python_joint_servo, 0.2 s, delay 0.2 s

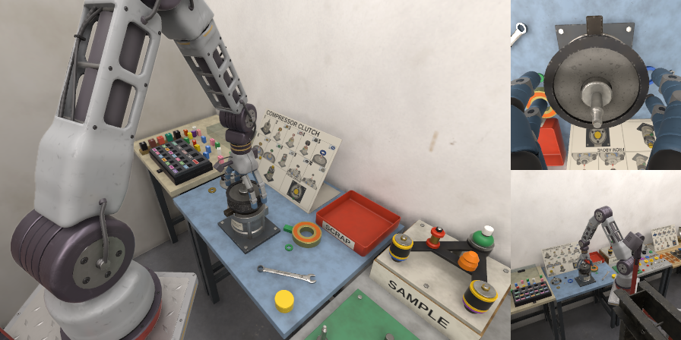R joints 27 30 122 1 28 -69, 655 -204 170, 0 1 -100, 75 66 1, 125, tips 18 -71 147, 18 71 146, -18 71 147, -18 -71 147. Torso joints 479. Base. Camera -16 -313 709, 82 9 -56, 7 -100 -6
arm.servo_j([0.468, 0.524, 2.134, 0.017, 0.484, -1.199])
arm.gripper.move(0.125)
arm.move_thumb(0.018, -0.071, 0.147)
arm.move_index(0.018, 0.071, 0.146)
arm.move_middle(-0.018, 0.071, 0.147)
arm.move_ring(-0.018, -0.071, 0.147)
torso.move(0.479)
base.move(0.000, 0.000, 0.000)

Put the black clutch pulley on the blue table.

arm.servo_j([0.467, 0.553, 2.137, 0.018, 0.451, -1.197])
arm.gripper.move(0.116)
arm.move_thumb(0.018, -0.065, 0.147)
arm.move_index(0.018, 0.066, 0.146)
arm.move_middle(-0.018, 0.066, 0.147)
arm.move_ring(-0.018, -0.066, 0.147)
